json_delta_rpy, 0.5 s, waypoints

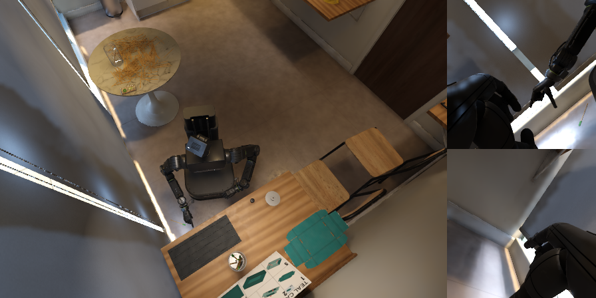R 425 -183 222, 54 25 -80, 82 8 57, 61, tips 13 -11 103, 13 89 104, 5 37 63, -9 34 56, -18 33 50. L 272 104 344, 21 -53 -82, -30 77 -57, 15, tips 14 -20 91, 14 -59 91, 5 -37 62, -9 -34 56, -18 -32 50. Base. Camera 714 48 2205, -42 5 -91, 13 99 0

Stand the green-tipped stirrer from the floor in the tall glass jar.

{"right": {"position": {"x": -9.5, "y": -100.9, "z": -140.1}, "rotation": {"roll": -12.3, "pitch": 28.4, "yaw": -33.3}, "thumb": {"thumb_x": -0.2, "thumb_y": 0.3, "thumb_z": 0.1}, "index": {"index_x": 0.5, "index_y": 0.1, "index_z": 0.4}, "middle": {"middle_x": 0.0, "middle_y": 0.0, "middle_z": -0.1}, "ring": {"ring_x": -0.1, "ring_y": 0.1, "ring_z": -0.3}, "little": {"little_x": 0.2, "little_y": 0.0, "little_z": 0.0}}, "left": {"position": {"x": -0.1, "y": 0.0, "z": -0.1}, "thumb": {"thumb_x": 0.0, "thumb_y": 0.1, "thumb_z": 0.0}, "middle": {"middle_x": 0.0, "middle_y": -0.1, "middle_z": -0.8}, "ring": {"ring_x": -0.1, "ring_y": 0.3, "ring_z": -0.7}, "little": {"little_x": 0.5, "little_y": -0.1, "little_z": -0.9}}, "base": {"forward": -0.3, "left": 0.7, "turn_left": 0.0}}
